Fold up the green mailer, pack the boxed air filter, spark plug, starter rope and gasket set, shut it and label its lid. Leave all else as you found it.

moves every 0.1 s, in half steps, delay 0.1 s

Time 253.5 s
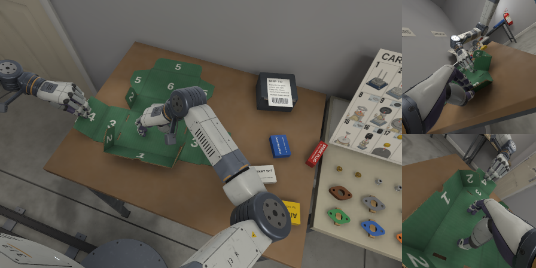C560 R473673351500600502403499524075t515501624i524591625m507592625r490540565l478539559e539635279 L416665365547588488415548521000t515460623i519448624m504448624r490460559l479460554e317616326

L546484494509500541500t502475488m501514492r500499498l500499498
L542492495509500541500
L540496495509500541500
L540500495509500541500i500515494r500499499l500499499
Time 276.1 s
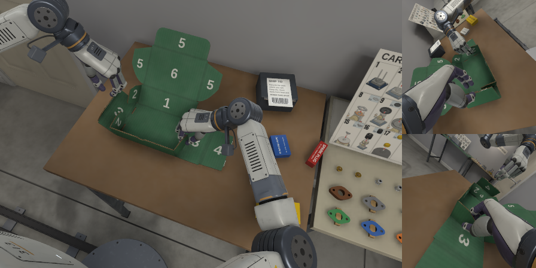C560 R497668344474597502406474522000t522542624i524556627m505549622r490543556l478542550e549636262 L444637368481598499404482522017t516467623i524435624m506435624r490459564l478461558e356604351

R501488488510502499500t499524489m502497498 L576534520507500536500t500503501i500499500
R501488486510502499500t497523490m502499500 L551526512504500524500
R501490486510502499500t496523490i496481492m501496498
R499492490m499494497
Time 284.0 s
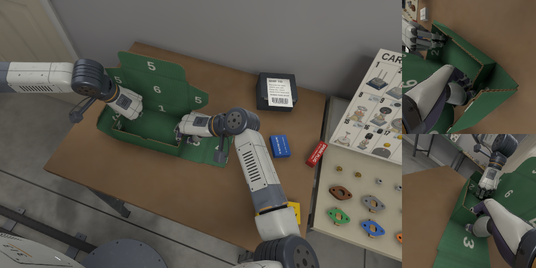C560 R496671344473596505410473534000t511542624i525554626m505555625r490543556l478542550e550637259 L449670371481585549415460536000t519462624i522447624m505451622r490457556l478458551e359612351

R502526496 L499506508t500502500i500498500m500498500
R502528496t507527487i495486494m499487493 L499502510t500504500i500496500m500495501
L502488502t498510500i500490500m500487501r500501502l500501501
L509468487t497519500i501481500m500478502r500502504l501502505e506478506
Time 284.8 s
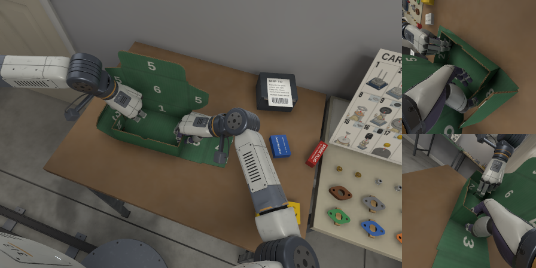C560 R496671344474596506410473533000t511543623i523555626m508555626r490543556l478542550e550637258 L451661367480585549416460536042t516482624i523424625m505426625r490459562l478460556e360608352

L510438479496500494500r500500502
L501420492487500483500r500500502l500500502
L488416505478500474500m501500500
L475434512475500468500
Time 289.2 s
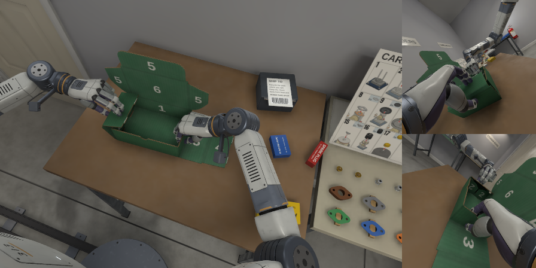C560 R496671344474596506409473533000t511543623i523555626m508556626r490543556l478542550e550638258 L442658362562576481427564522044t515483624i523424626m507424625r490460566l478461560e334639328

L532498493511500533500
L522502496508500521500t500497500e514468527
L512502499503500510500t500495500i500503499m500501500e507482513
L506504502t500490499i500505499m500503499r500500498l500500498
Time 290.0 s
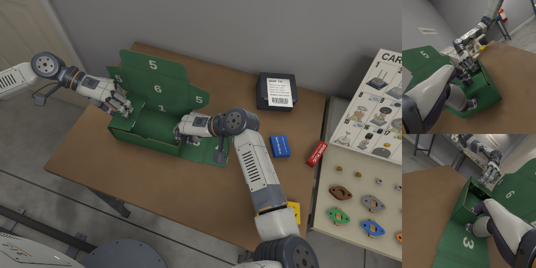C560 R495671344474596506409473533000t511544623i523555626m508556626r490543556l478542550e550637258 L447658361543589487414545526037t515480624i523430624m506428624r490460563l479461557e337631335

Lt500497500i500499501l500500498
Lt500499500i500498501m500498500r500500497l500500498
Lt500499500r500499498
Lt500499500i500498500m500498501r500499500l500499500
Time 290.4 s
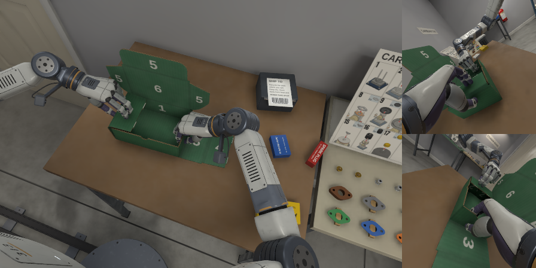C560 R496671344474596506409473533000t511544623i523555626m508556626r490543556l478542550e550637258 L447658361543589487414545526038t515481624i523429625m506427624r490460560l479460555e337631335

L506504502500500504500t500499500r500499502l500500502
L508508501503500516500t499500500i500496500m500498501r500500504l500500504
R502526496 L512510499508502527500r500500504
R502522496 L514514499511502533500t500499500
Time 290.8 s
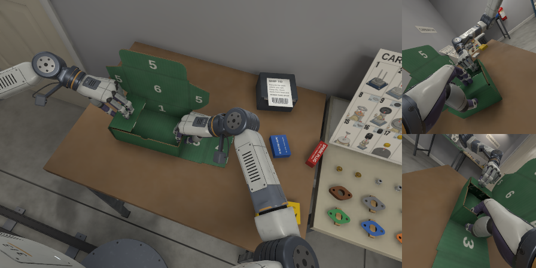C560 R495671344474596506409473533000t511544623i523555626m508556626r490543556l478542550e550637258 L447658360537592489412539526043t515483624i523426625m506425625r490459562l478460557e339629338

R502518496 L512516499511500533500m500499500r500500502l500500502
R502514496 L512516499509500533500
R502512496 L512516499509500533500t500497500r500501501
L512514499511500533500r500501501l501501501
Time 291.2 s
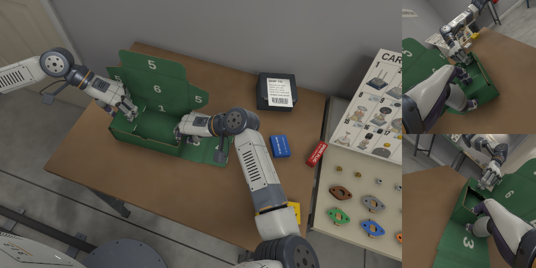C560 R496671344474596505409474533000t511544623i523555626m508556626r490543556l478542550e550637259 L448661360519598494406520529045t515484624i523424625m506424625r490459565l478460559e343625342

L510512499510500529500
L506508500505500518500t500497500
hold
hold
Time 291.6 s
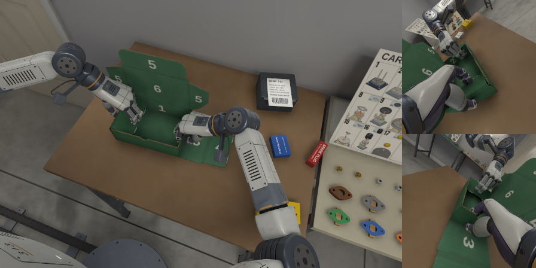C560 R496671344473596504410474533000t511544623i523555626m508556626r490543556l478542550e550637259 L449663360500600500404500529044t515483624i523424625m506424625r490460566l479461560e350621346

Lm501500500
hold
Li500503500
L500504502t500499500i500505500
L496506502500500498500m499500500
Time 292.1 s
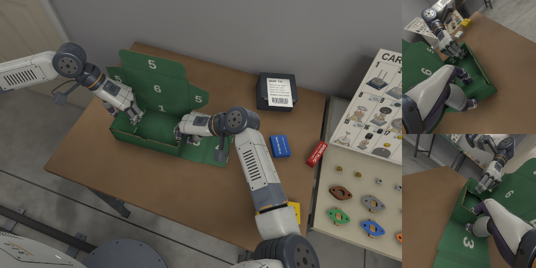C560 R496671344473596504410474533000t511544623i523555626m508556626r490543556l478542550e550637259 L449663360500600500404500529043t515482625i524425625m507424625r490460566l479461560e350621346

L494508502498500496500t500490498m499504499l500500499
L492508503t502477495i499508498m499510497r500500497l500500497
L492508503498500496500t503467490i499513496m500515495
L492506503500500496500i499514496r500500497l501500497
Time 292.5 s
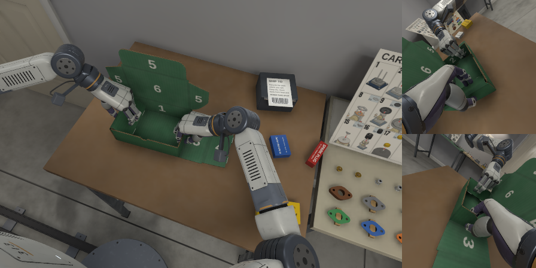C560 R496671344473596504410474533000t511544623i523555626m508556626r490543556l478542550e550637259 L448664360502600499404502529029t515474623i523430625m506430623r490460564l479461558e348622345

L496506502500500496500t502477492i499514496m500511497r500500497l501499497
L498506504500500496500t500484495i498513497m499509498r500500497
L498506504498500496500i498512497m499509498r500500497l500500498
L496506504498500494500t500487496i499512497m499509498r500500497l500500498
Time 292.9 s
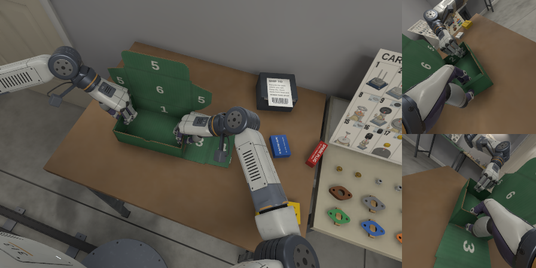C560 R496671344473596504409474533000t510544623i523553625m508557626r490543556l478542550e550637259 L446665361505600498404505529004t516459620i522440623m506440621r490460561l479460555e346623344

L494508504497500492500t501485495i499513496m500510497l500500498
L492512505497500488500i499514495m500511496r500499498l500499498
R500514498 L492514505495500484500t501484494i498516495m500512496
L492518505495500484500t500485494i498516494m499513495l500499499e479514486
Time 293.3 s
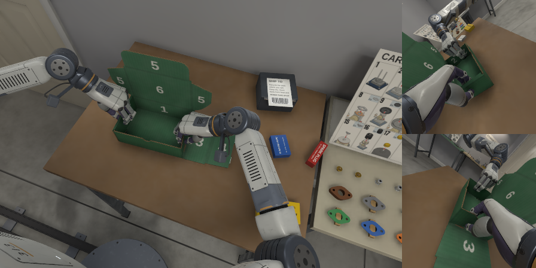C560 R496671344473596504410474533000t510544623i523553625m508557626r490543556l478542550e550637259 L446665361513599496405514529003t517458621i524440624m506440623r491460558l479459552e343625341

L492518505495500488500i497516494r499499499l500499499
Rt509526487m497484491
hold
Lt500486494r500498499
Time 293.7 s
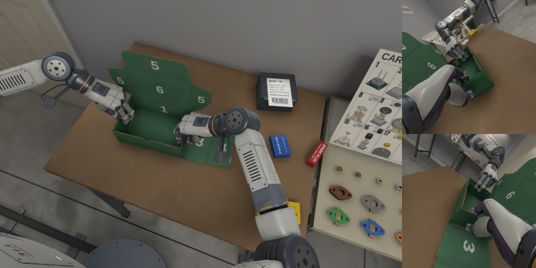C560 R496671344473596504410474533000t510544623i523553625m508557626r490543556l478542550e550637259 L446665361519598495406520529003t516457621i523440625m505440624r490458556l478458551e341626340

hold
Rt509529485i498485493m497483490
R500512498t510529485m497482490 L494520504498500500500
Ri496485493 L494524504
R500510496t509530485 L494530504t499487495i497517493m500514493
L494536504t502482491i498514495m500511495
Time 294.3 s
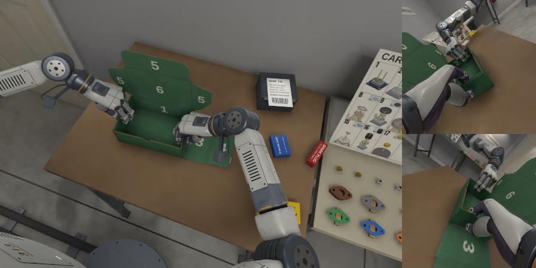C560 R496671344473596504410474533000t511544623i524553625m510556626r490543556l478542550e550637259 L446665361521598494407521529003t516457620i523440625m506440623r490457556l478458551e341626340

R502508498 L494542504
L496544504
L498542502501500510500
L500542502501498516500
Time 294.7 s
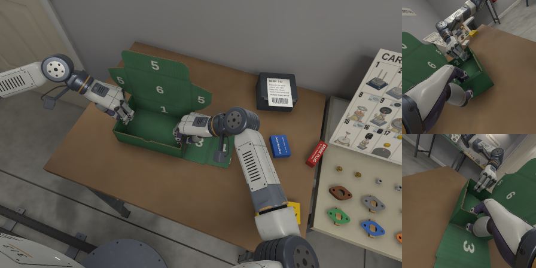C560 R495671343473596503410474534000t510544623i523553625m510556626r490543556l478542550e550637259 L446666361521598495407521529002t517455619i524438625m506438624r490457556l478458551e341627340

Rt511529484m495482489 L500544502501500518500
R502510502 L500544502501500518500
L500544502501500518500
L500544502502500520500
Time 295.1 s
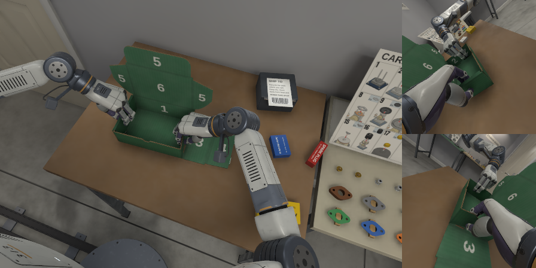C560 R495671343473596503409474533000t510545623i523553625m507557626r490543556l478542550e550637259 L446667361514599498405514529003t517455619i524438625m506438624r490457556l478458551e342625341

L500544502502500520500
L500544502499500518500
L500544502499500514500
Rt513529485
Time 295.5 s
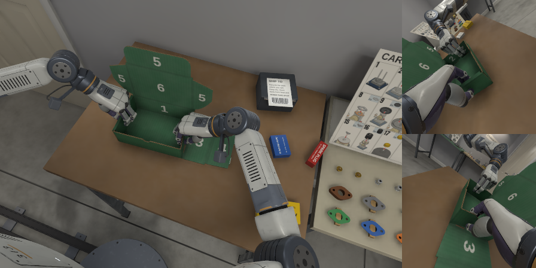C560 R496671343473596503409474533000t510545623i523553625m506557626r490543556l478542550e550637259 L446667361507600500405507529003t517457619i524439625m506439623r490457555l478458551e345624343

hold
hold
L496544502t501485494i498512495m500510496
L496546502t501489497i498510497m500508498
L494548502t500493499i498507498m500506499
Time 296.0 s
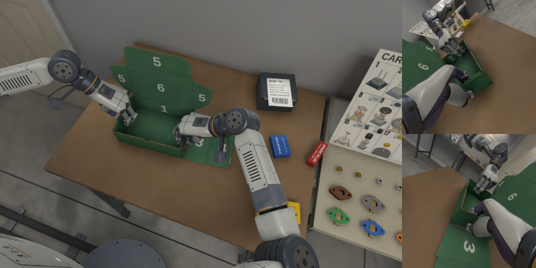C560 R496671343473596503409474533000t510544623i523553625m506557626r490543556l478542550e550637259 L446667361506600501405506529004t517459621i524440624m507440623r490457555l478458551e345624343

Lt500494499i499506499m499504500
Lt500495499i499504499m499503500
Lt500496499m500502500
Lt500497499i499503499m500501499
Lt500495499i500505499m500503499
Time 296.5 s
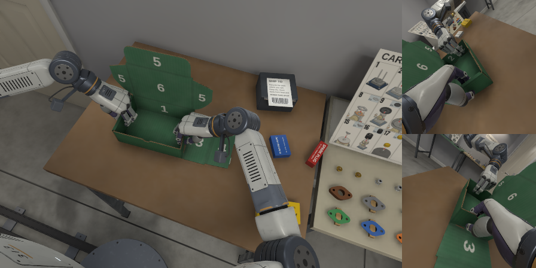C560 R496671343473596503409474533000t510544623i523553625m506557626r490543556l478542550e550637259 L447668361506600502405505529006t516461622i523440625m506440624r490457554l478458551e345624343

hold
Lt500496499i500504499
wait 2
L492534503t499497499i499503499m500502500
L492526503t499499499m500501500
L492518503t499499500i499502500r500500503l500500501
L492510503t499500500r500501504
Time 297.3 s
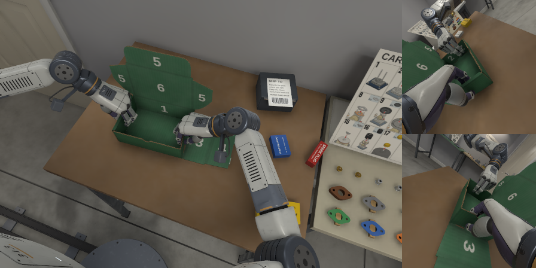C560 R496671343473596503409474533000t510544623i523553625m506557626r490543556l478542550e550637259 L447668361505600502405505529006t516462623i524440625m506440625r490457554l478458551e345624343

L494504502l501501502
L494498502i500503499m500502500r500501503
L496496502t500501500r500501503l501501502
hold
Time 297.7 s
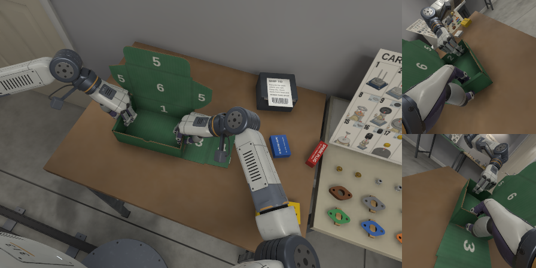C560 R496671343473596503409474533000t510544623i523554625m506557626r490543556l478542550e550637259 L446667361504600500404503529008t515462623i524439626m506439625r490458558l479459553e345623343

Lm500501499
hold
hold
Lt500502501i500501500m500500499r500500501l500500501
Rt514529485i497483492 Lt500509501i500495500m500494500r500500502l500500502
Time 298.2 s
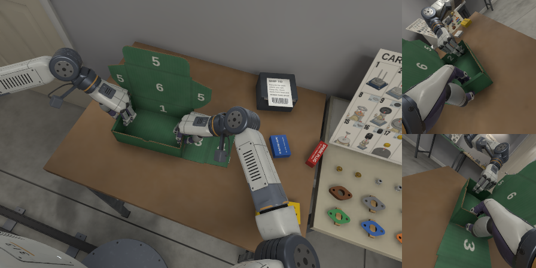C560 R496671343473596503409474533000t510544623i523554625m506557626r490543556l478542550e550637259 L446667361503600499404503529009t515463623i524439626m506439625r490459559l479460554e346623344

L500500502t500517502i500489500m500488501r500500504
Lt500517501i500487500m500487501r500500504l500500502
Lm500491500
Lr500500502l500500502
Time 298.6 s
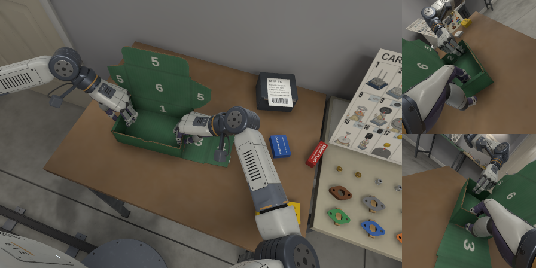C560 R496671344473596503409474533000t511544623i525553625m506557626r490543556l478542550e550637259 L445667361503600499404503529037t515479625i524427626m506427626r490459563l478460556e346623344

hold
Li500499499r500501501
L500500500r500501501l500500501
hold
Ri495482491 L500498500l501501501
L500494502l501501501
Ri496483492 L500480502
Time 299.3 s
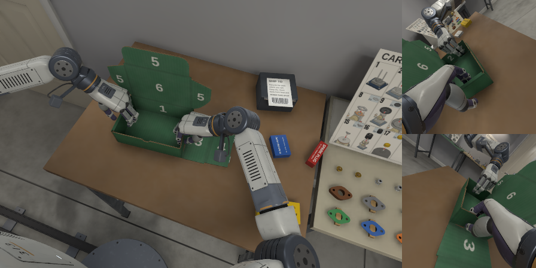C560 R496671343473596503409474533000t510544623i521554625m506557626r490543556l478542550e550637259 L445666361503600499404503529043t515482625i524424625m506424625r490460566l479460559e346623344

Ri500484493 L500460502500500502500e503474510
L500446502500500504500
Ri495483492 L500438500500500506500
L500452500
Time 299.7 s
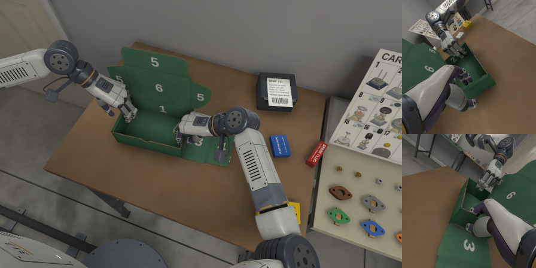C560 R496671344473596503409474533000t511544623i525553625m506557626r490543556l478542550e550637259 L445660361502600500404502529043t515482625i524424625m506424625r490460566l479461559e346619345

Ri493482491 L500474500
Rt514530484i491482490m498481489 L500494502500500502500
hold
Ri495483491
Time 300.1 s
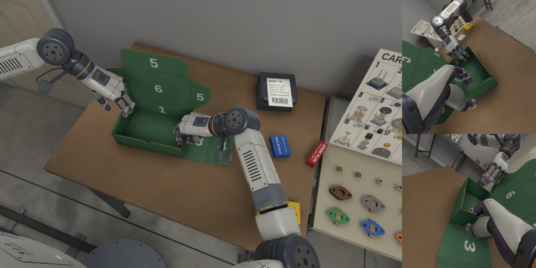C560 R496671343473596503409474533000t511544623i524552625m507557626r490543556l478542550e550637259 L445653361500600500404500529043t515482625i524424625m506424625r490460566l479461559e346616346

Rt511523490i496487495m497486493 L508500499t500506500i500494500m500494500
Rt504508497i499496498m498495498 L543496489500496498500t500509500i500492500m500491500
Rt500499500i502501500m499501500 L581496480500492498500
Rt500497500i501503500m500503500 L592522477500490498500
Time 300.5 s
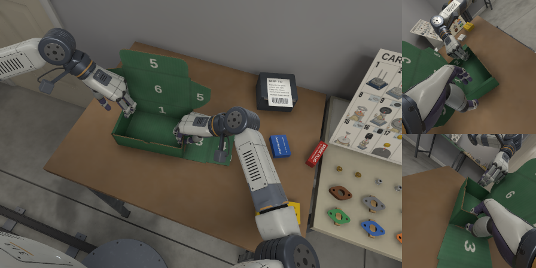C560 R496671343474596503409474533000t510543623i523553625m508558626r490543556l478542550e550637259 L450653360500600500404500527056t515488625i524418625m506418625r490460566l479461559e352616348

Rt501495500i501505500m500504499 L577556482500492498500m500499500
R500504500t503480501i502516500m500513499r500498503l500498504 L543592489500494498500e530536496
R498500502t504475501i500520500m499519500r500499503l501496505 L516602497
R500496502t503481501m499513500r500498506l500498507 L500586500
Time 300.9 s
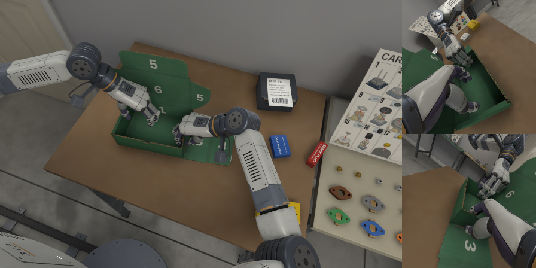C560 R496671343473596503409474533011t511536624i524560625m508563625r490543557l478542551e550637258 L462661357501600500403501523060t515491625i524416625m506416625r490460566l479461559e360621349

R500490500t502492500r500499503l500499505 L498558500
R506474500m499500500l500499506 L500538500
R510458499r500500502l501500503 L500532500
R514450501e514474501 L498534500t500498500
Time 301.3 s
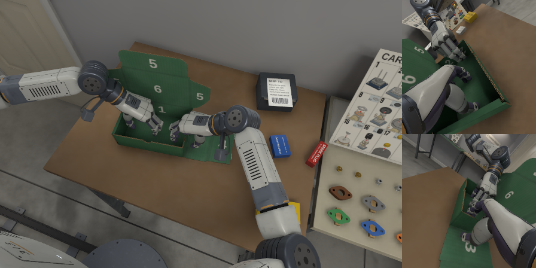C560 R496669343473596502409474533043t514518624i523576625m507576625r490541562l478539559e550636259 L463673357501600500403501522062t515493624i524416625m506416625r490460566l479461559e360626347

R514452503t501500500r500500502
R514454503r500500502 Lt500495500
R522458502 Li500499501
R554478500504496504500 Lt500494501
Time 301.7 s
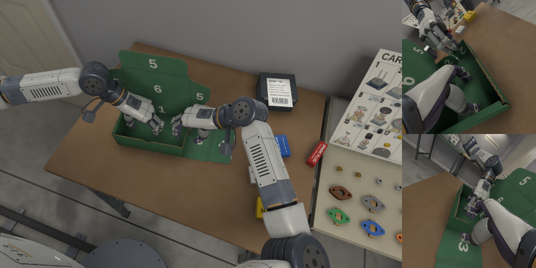C560 R498659343473596503409474533043t515518624i523576625m506576626r490541564l479539560e553632259 L463673357501600501403501522063t515494624i524416625m506416625r490460566l479461559e360626347

R590504497509494507500r500499501 Lt500493501i499499501
R614522493509492511500 Lm500500501
R616528493509494511500 Lt500493501
R598544496509494509500
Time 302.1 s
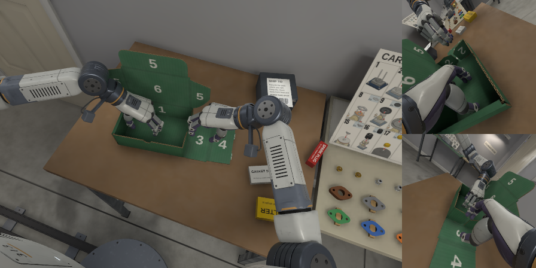C560 R512657341469595506410469529043t515518624i523576625m506576626r490540566l479539560e555631256 L463673357501600501403501522063t515493624i524416626m506416625r490460566l479461559e360626347

R578558498507494508500 Lt500495500
R544548501 Lt500493500i500502500m500503500r500500499l500500499
R518524503502498502500 Lt501489499i499504499m500505499r500500497l500500497
Lt501486499i499505499m500505499
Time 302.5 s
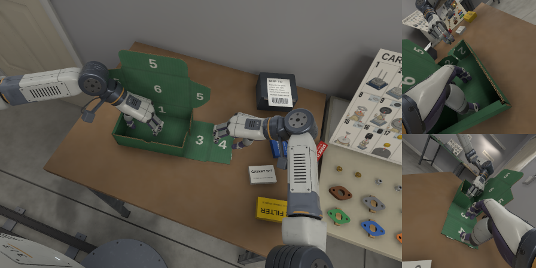C560 R528666340463593510411462524043t515518624i523576625m506576626r490540566l479539560e554633255 L463673357501600501403501522063t515494624i524417626m506416625r490460565l479461559e360626347

Lt500487500r500500497l501500497
Lt501489500i500504500m500500501r500500497l501499498
R502504506 Lt500492500i500503500m500498500l501499498
Li500502500r500500498l500500498
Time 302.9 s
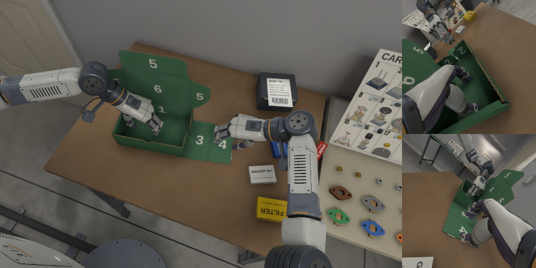C560 R528666340464593510410462524043t515518624i523576625m506576626r490540566l479539560e554633255 L463673357501600501403501522060t515493624i524416625m506421625r491460561l479460555e360626347

R505506512498498500500e501492512 L496532500t500494501i500501501m500496501r499500500l501500500
R507510517498496500500 Lt500497501i500499501m500495501r500500502l500501502
R507518517 Lt500499501i500498501m500495501l500502503
R505524512498498500500 Li500498500m500495500r500499504
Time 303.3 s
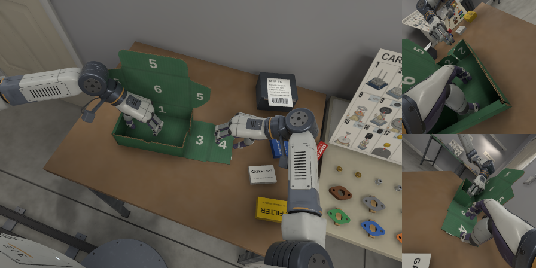C560 R529667342464593509410462522043t515518624i523576625m506576626r490540566l479539560e553632258 L463673357501600501403501522062t515493624i524416626m506417625r491460562l479461556e360626347

R502528506 Li500497500l500500502
R500526506 Lm500496500r500500502
R491520507 Li500496500r500500502
R483510507 Lt500498501i500495500l500500501
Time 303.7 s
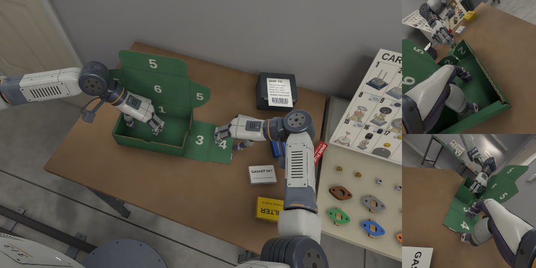C560 R529671342463593508410463522043t515518624i523576625m506576626r490540566l479539560e552633259 L463673357501600501403501522064t515494624i524416625m506413625r490460565l479461558e360626347

R483506507t500499500 Ll500500501
R491504507 Li500495500m500500501l500500501
R494492506 Li500495500
R494478506500500504500t500502500 Lt501498500
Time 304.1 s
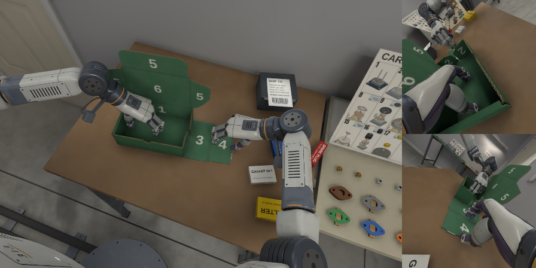C560 R527671343464593509410463522046t515515624i523576625m506576626r490540566l479539560e552634259 L463673357501600501403500522065t515494625i524414625m506413625r490459566l479461559e360626347

R492464507500500506500t500503500 Lt500498500i500499500
R489460507501500508500t500505500 Lt500493500i500505500m500502500r500500499
R483462507501500508500t500507500 Lt501488500i500508500m500505500r500500497l501499498
R479464510 Lt501485500i499509500m500506500
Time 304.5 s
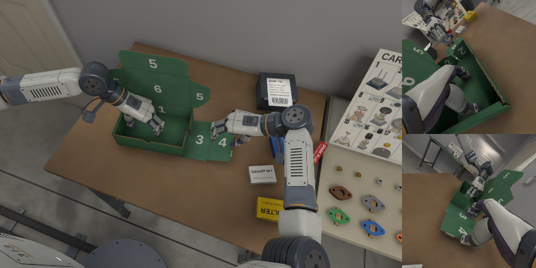C560 R525663343461592509411460522050t515511625i523576625m506576626r490540566l479539560e553633258 L463673357501600501403501522066t515495624i524413625m507414625r490459565l479461559e360626347

R473468510500500506500t501511499 Lt501487500i499507500r500500497l501499497
R467470513503500508500t501513499 Lt500489500i500505500m500503500r500500497
R461478513t501514499 Lt500491500i500503500m499500500l500500498
R465486513501500508500t501514499 Lt500493500i500502500m500499500r500500497l500500498
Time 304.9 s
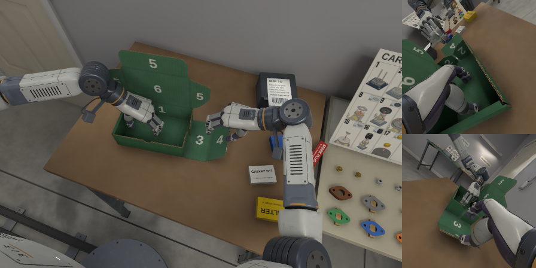C560 R521657344458590510412457522048t515513625i523576625m506576626r490540566l479539560e553632258 L463673357501600501403501522063t515494624i524414625m506417625r490459562l479460556e360626347

R496502506501498510500t501514499e498500502 Lt500494500m500498500
R538516497501498512500t501511499 Lt501495500i500501500r499499499
R569520490501498512500t500505499 Lt500496500r499499501l500500501
R573520488501498512500t499496500 Lt500497501m500498501r500500502l500500502
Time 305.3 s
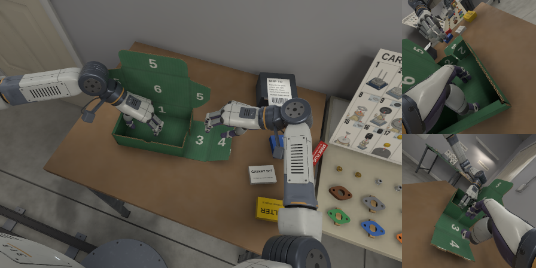C560 R524656343453587511415452521034t516527624i523576625m506576626r490540566l479539560e553632259 L463673357501600501403501522064t515494624i524414625m506417625r490459560l479460554e360626347

R559536491503498510500t499492501 Lt500497501r500500503l500500502
R538554495503498510500t499492501 Lt500497501i500501501l500500502
R518546501 Lr500500502
R506524504 Ll501501502
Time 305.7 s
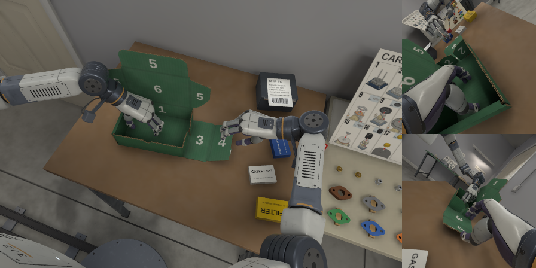C560 R532663341447584512418446519042t515519624i523576625m506576626r490540566l479539560e552633260 L463673357501600501403501522064t515494624i524414625m506417625r490459563l478460557e360626347

R502506504 Lt500498500r500501501
hold
Lr500500501
hold
R502504506
R505504508
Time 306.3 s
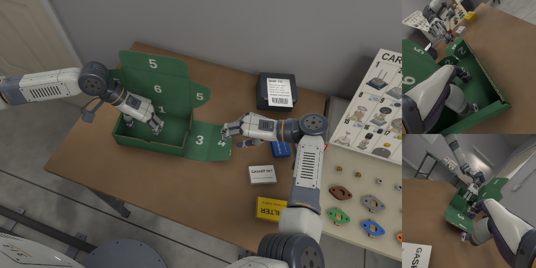C560 R532664341447584512418446519042t514519624i523576625m506576626r490540566l479539560e551634260 L463673357502600501403501522064t515494624i524414626m506416625r490460565l479461558e360626347

R505506508
hold
R500504506
hold
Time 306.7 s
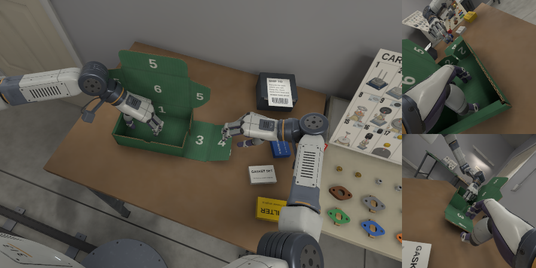C560 R533664342447584512418446519042t514519624i523576625m506576626r490540566l479539560e551634261 L463673357502600501403501522064t515494624i524414626m506416625r490459565l479461558e360626347

hold
R498510504t501506500i500495500m500495500
R494518506498500498500
R491524507498498496500i500495500m500494500
R491524507498498494500t500504500i500495500m500494500
R490524505t500504500i500495500m500494500
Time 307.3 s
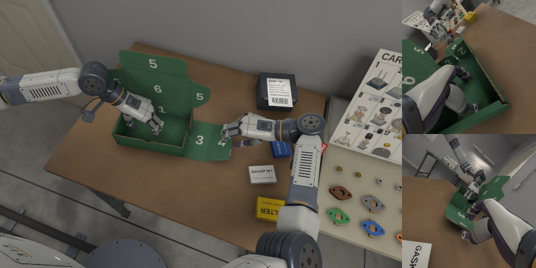C560 R531667342449585511417448518031t515524624i523571625m506570626r490540566l479539560e550635262 L463673357502600501403502522064t515494624i524414626m506416625r490459565l479461558e360626347

R492522505500498496500t500504500i500495500m500494500
R494516504t500504500i500495500m500494500
Rt500504500i500495500m500494500
Rt500504500i500495500m500494500
